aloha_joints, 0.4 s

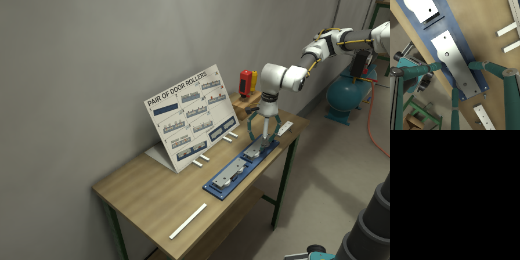R joints 50 57 -75 128 61 -89 157, 428 -220 59, 1 -1 -100, 4 -100 1, 64, tips 0 -38 200, 34 19 200, -33 20 199. Torso joints 481. Base. Camera 490 732 801, 18 -78 -60, -98 -21 -1
[0.877, 0.995, -1.303, 2.241, 1.065, -1.555, 2.736, 0.37, 0.000, -0.038, 0.200, 0.034, 0.019, 0.200, -0.033, 0.020, 0.199, 0.481, 0.000, 0.000, 0.000]

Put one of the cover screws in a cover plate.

[0.877, 1.009, -1.303, 2.249, 1.063, -1.550, 2.710, 0.36, 0.000, -0.038, 0.199, 0.032, 0.018, 0.199, -0.032, 0.018, 0.199, 0.481, 0.000, 0.000, 0.000]
